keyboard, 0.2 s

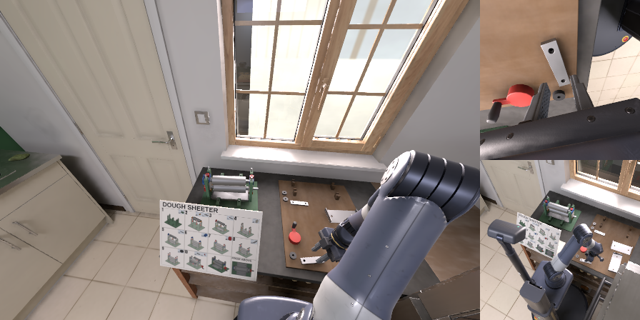R 323 724 285, -35 94 -2, 6 0 -100, 34. Base. Camera 798, 0 61 79, 100 0 0

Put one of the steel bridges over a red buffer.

-
